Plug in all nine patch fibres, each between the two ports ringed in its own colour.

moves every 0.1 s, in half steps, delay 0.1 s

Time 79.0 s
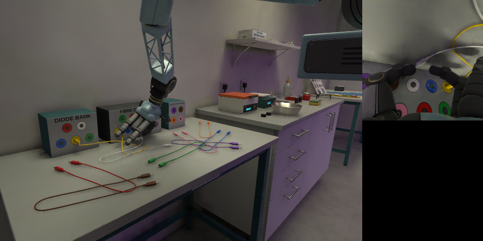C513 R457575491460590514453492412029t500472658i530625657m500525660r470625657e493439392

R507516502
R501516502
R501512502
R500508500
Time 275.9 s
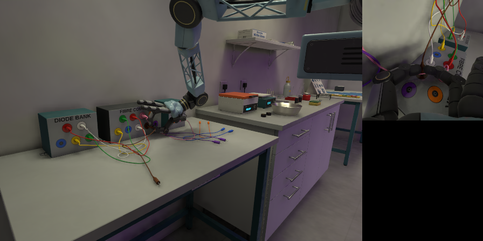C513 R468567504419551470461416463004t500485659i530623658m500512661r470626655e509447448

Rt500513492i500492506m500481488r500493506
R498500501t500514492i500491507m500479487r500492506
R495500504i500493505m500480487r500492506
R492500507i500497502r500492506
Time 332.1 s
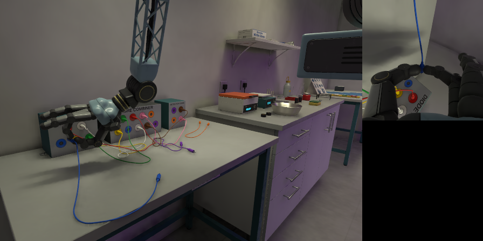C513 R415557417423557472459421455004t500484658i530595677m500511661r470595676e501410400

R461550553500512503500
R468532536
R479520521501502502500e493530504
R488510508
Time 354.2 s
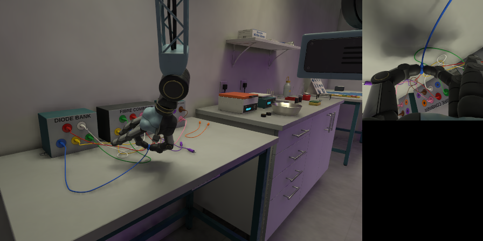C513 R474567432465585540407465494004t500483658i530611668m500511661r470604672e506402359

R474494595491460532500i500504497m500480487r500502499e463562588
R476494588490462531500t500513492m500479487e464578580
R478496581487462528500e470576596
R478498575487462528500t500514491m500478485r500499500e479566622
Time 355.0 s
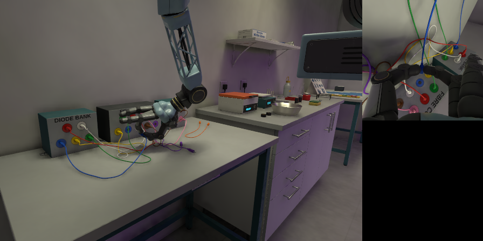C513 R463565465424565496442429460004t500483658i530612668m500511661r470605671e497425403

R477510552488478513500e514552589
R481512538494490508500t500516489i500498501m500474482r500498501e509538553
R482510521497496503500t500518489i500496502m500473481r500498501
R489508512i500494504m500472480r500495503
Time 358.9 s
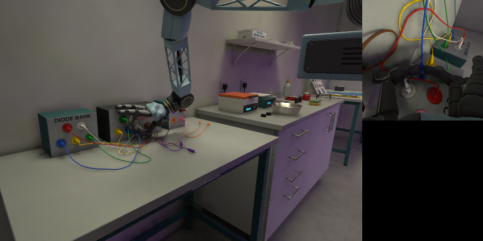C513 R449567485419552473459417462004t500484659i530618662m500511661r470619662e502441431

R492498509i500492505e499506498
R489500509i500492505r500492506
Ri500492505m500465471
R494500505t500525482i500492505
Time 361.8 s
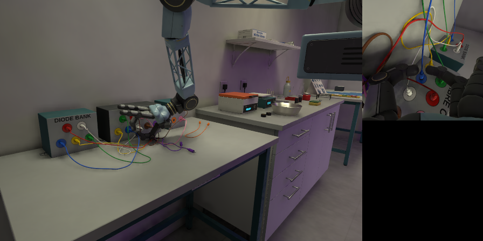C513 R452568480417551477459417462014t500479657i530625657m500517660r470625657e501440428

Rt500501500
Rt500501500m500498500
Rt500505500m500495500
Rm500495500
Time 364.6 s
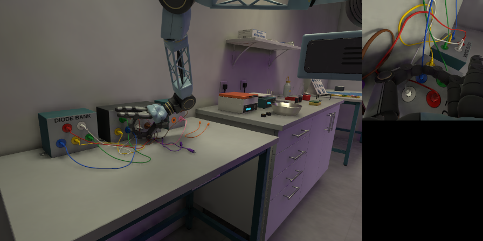C513 R450568482417551477459417462000t500489658i530617664m500507661r470615665e501441428

hold
hold
R494498505t500504498m500493497r500501499
R500500500t500500499i500504496m500498498r500503498
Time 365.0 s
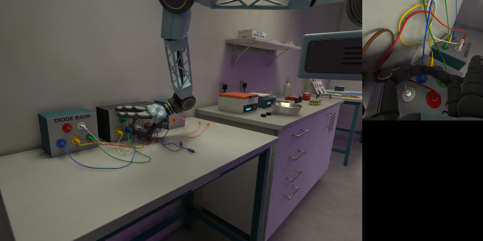C513 R450568483417551477459417462000t500489658i530618663m500507661r470617663e501441428

R504498502t500493500i500505496m500507499r500505496
R510494505t500488501m500514499r500507495
R519484510t500487500i500506494m500515500
R531478508t500490500m500510501
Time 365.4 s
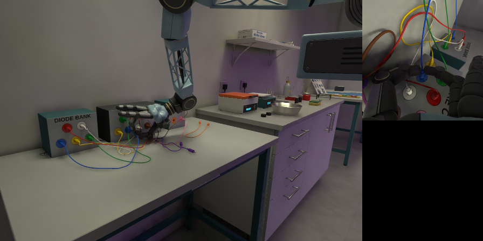C513 R451568483417551477459417462010t500482658i530621661m500515660r470623659e501440429

R548468497t500493499i500505496r500501499
R562460483502502499500t500495499i500503497m500501500e502458487
R571450475506512492500t500498500i500503497e496436456
R577452470512526484500t500501501i500504496e493418426
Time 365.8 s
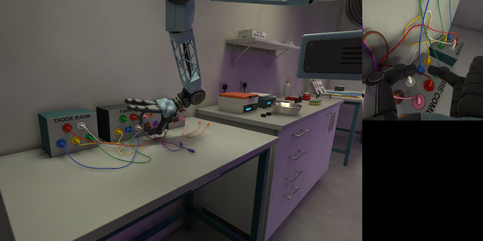C513 R462560482417552479458418462025t500474657i530621660m500522660r470624657e502434428

R578460471517538474500t500502501e492408397
R578474474521548466500i500505496e493412371
R575486479521552460500t500502500i500505496e495424355
R571500480518554457500i500505496
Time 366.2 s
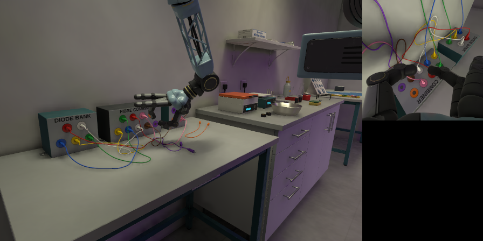C513 R478554477427568509433433468023t500475658i530622660m500522660r470625657e500417409

R563510484516552457500i500502498
R558518487511550458500
R549524489507548459500e507484408
R540530491504546462500e506490444
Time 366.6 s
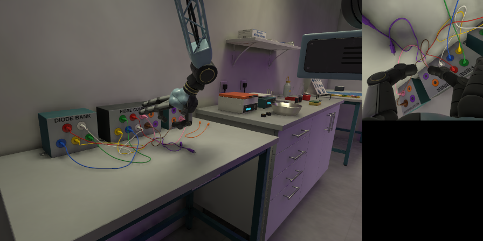C513 R492556475458583537410458492022t500476658i530625657m500522660r470625657e501407384

R533532492501542462500e509480486
R530538495500542463500e510474536
R530548498497540463500e509480580
R523552496495532473500
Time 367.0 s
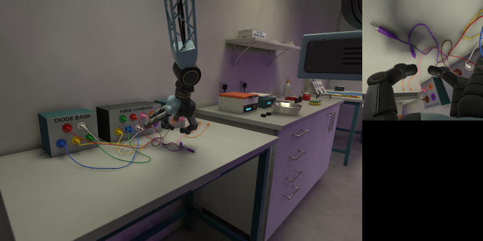C513 R500564474493589544404482521022t500476658i530625657m500522660r470625657e503404381

R513548499497518484500
R507538496
R503526497
R502516499
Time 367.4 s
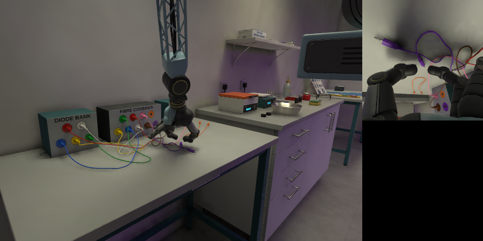C513 R503573473507590543405493532022t500476658i530625657m500522660r470625657e502407392

hold
hold
hold
R501502502500488500500t500502500m500498500
R503504503500476500500t500502499i500499501m500497499
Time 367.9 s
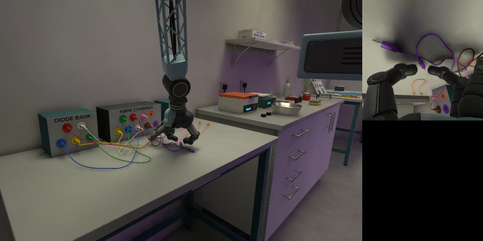C513 R503575473507590543405492532022t500476658i530625657m500522660r470625657e501409392

R504504502500468500500t500509495i500495504m500486493r500495504
R501504502500468500500t500502500i500499500m500498500r500501500e488530462
R503504503500468500500t500503499i500499501m500495498r500499501
R504506505500470500500t500509497i500496504m500488495r500495504
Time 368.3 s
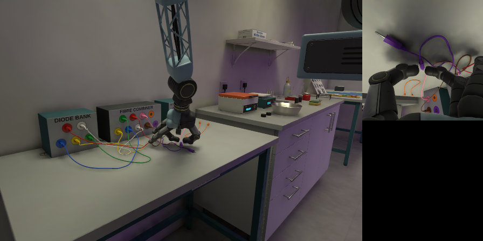C513 R503576473499590543401493512009t500481656i530622659m500513656r470622659e499414385

R501510502500480500500t500498501i500502499m500502502r500501499
R500514500t500498502
R500512500m500510505
R500510500i500502498
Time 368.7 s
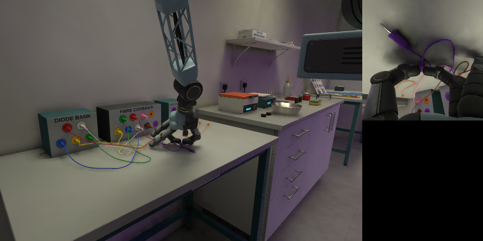C513 R503577474493590542400493497007t500482656i530623659m500512658r470622659e497419380

R500504500
R500502500
Ri500502498
Ri500502498
hold
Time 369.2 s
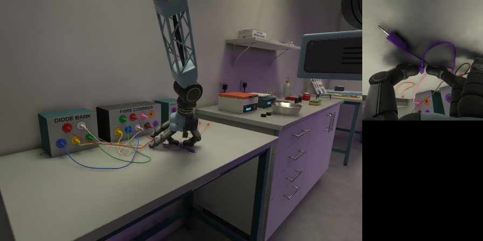C513 R503579474493590542400493498014t500480657i530623659m500518660r470624657e496421380

hold
Rt500501500m500499500
Rt500505500m500495500
hold
Rm500495500
Rt500503500m500495500
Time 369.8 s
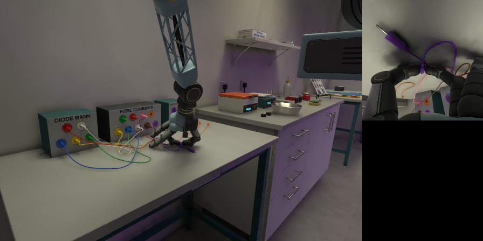C513 R503579474493590542400493498007t500484657i530623659m500514660r470624657e496421380

Rt500501499i500501499m500495498r500500501
Rt500502499i500499500m500494497r500497503
Rt500504498i500499501m500493496r500495505
Ri500498501m500493496r500493505
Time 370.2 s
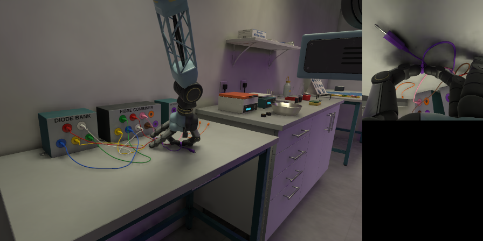C513 R503579474492590542400493498005t500484658i530621660m500513660r470623658e496421380

Ri500499501m500492496r500496503
Rt500505497i500498502m500491495
Rt500506497i500495504m500490495r500497502
Ri500497502r500496503
Rt500507496i500497502m500489494
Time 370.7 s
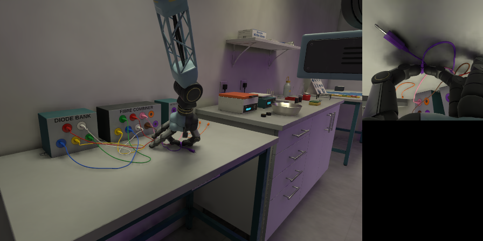C513 R503579474492590542400493498005t500484658i530621660m500512660r470618662e496421380

Ri500495504m500488494r500497502
Rt500508496i500492506m500487493r500498502
hold
Rt500509495m500486492r500498502
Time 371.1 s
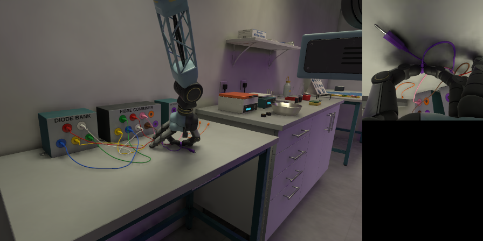C513 R503579474492590542400492498005t500484658i530620661m500512660r470613666e496421380

R503500500i500493505m500485491
R504496502t500510494i500492506m500484491r500499500
R503482503
R500466506t500511494i500492505m500483490r500499500
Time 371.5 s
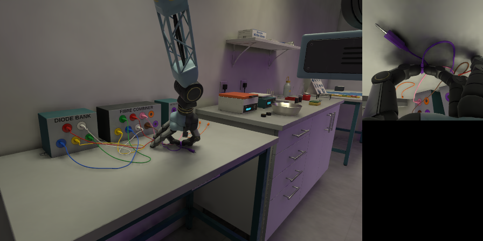C513 R503578474492590542400492498004t500484658i530617663m500512660r470612667e497420380

R496454511500496503500i500495503m500482489r500497502
R492450518499492508500t500512493i500494503m500481488r500494504
R490454528497482521500i500492505r500492505e507480520
R488462535495472531500t500511494i500492505m500483490r500492505e505488551
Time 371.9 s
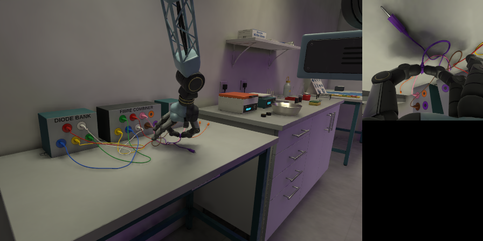C513 R502570476488590542401490495004t500484658i530609669m500512660r470609669e499412382

R489472542493466538500t500513492i500493504m500480487r500492504e503502585
R489480542489464539500t500514491i500493504m500478486r500494503e504514611
R487486540487464540500i500496502
R486490539485464540500t500515491i500499500m500477485r500499500
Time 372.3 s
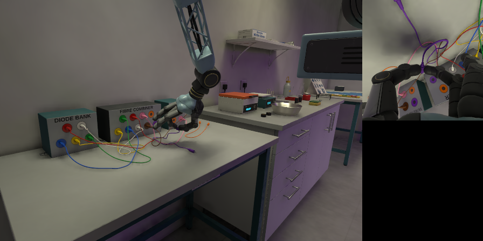C513 R498563484455585529411463472004t500484658i530599674m500512660r470599674e500412397

R485494540481464538500i500502499m500476484r500502499
R484498543479464537500t500516490i500504498r500503498e525556638
R483504541476464537500m500475483r500504498e527574631
R481508538475464535500t500516489m500474482e534574627
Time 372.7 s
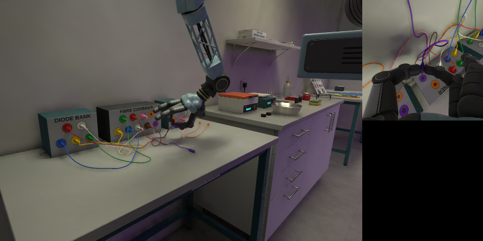C513 R494561492430572504433438459004t500485658i530600674m500512661r470600673e504419424

R479512543475468530500e541570619
R477518544480476523500t500517488m500473481
R472520538488486513500t500518488r500499501
R474520531495494507500m500472480
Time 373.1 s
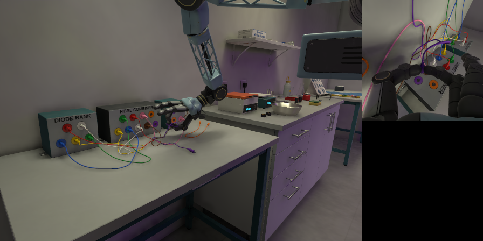C513 R489564500420557480455421458004t500485658i530601673m500512661r470602672e511433447

R480516520i500499500m500471479r500498501
R488512513t500519487i500497501r500497501
Rt500516489i500495502m500475482r500495502
R498502501t500513492i500492504m500479487r500492504
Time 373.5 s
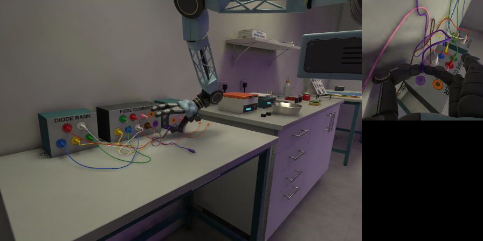C513 R486567503420555478457420458004t500485659i530600673m500512661r470600674e513439451

R500500500t500512493i500494503m500482489r500494503
Rr500496502
Ri500509496r500509496
Ri500521488r500521488
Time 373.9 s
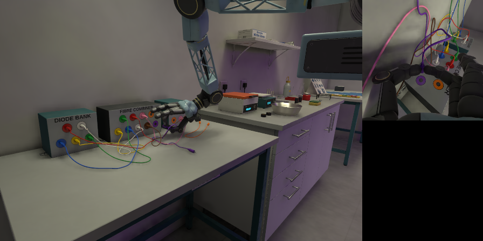C513 R485567504419555478457420458004t500485659i530593677m500512661r470594677e513439451

Rr500520488
Ri500520487r500520487
Ri500515488r500516488
Ri500512490r500512490
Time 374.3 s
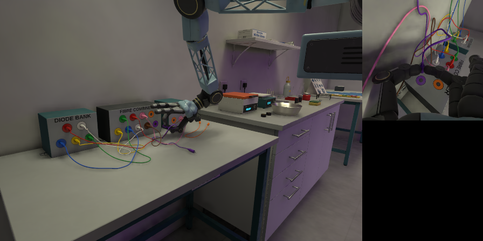C513 R485567504419555478457420458004t500485659i530618663m500512661r470618663e513439451

hold
Ri500506495
hold
hold
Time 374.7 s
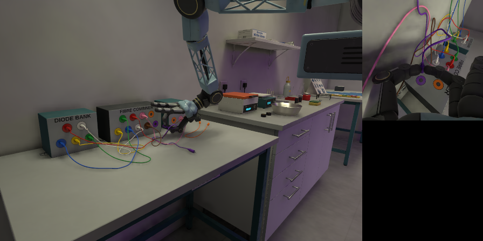C513 R485567504419555478457420458004t500485659i530622659m500512661r470623658e513439451

R494500508498498501500
R486500518495498504500
R480502526494498505500
R476502527495498504500
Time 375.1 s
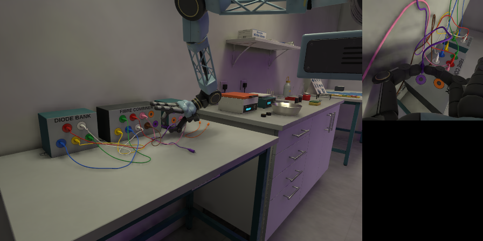C513 R483567506419553476458419460004t500485659i530627655m500512661r470623658e514440453

R477500523497498503500
R480500520
R486500515
R489500512e496508495
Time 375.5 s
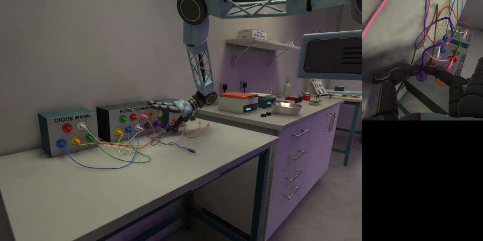C513 R479567511418551474460417461004t500485659i530627655m500512661r470623658e516443456

R489500509e496508495
R489500509
hold
hold
